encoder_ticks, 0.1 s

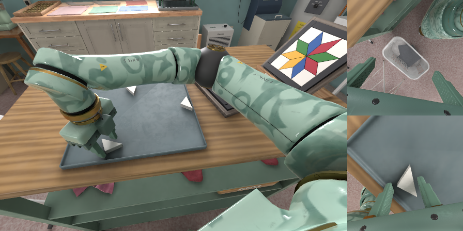R joints 95 9 -81 99 -137 123 0, 428 24 964, 0 -1 -100, 72 -69 1, 47. L joints 155 81 -115 139 164 -128 -149, 300 317 1081, 1 0 -100, -97 -26 -1, 110. Torso joints 277. Base. Head -28 48. Camera 161 -37 1310, 59 -32 -74, -47 -88 0
3125,2146,1124,3170,490,3446,2051,47,3816,2964,741,3631,3915,586,350,110,277,0,0,2048,1729,2594

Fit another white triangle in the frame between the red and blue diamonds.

3127,2144,1124,3169,492,3446,2046,7,3815,2965,741,3631,3915,586,349,110,277,0,0,2048,1728,2594
